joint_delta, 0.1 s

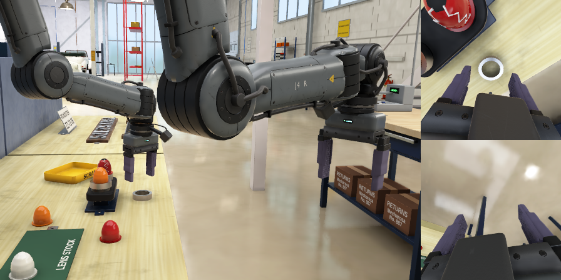R joints 7 0 4 94 -1 -102 -3, 474 -272 199, 0 0 -100, 0 -100 0, 94. L joints 10 -1 10 71 37 -78 48, 453 358 73, 0 7 -100, 100 8 0, 70. Torso joints 704. Base. Camera -237 -601 407, 70 68 -19, 70 -71 2

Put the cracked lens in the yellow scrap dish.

R500500499500500500500500 L449586373608578419498492 B500500500
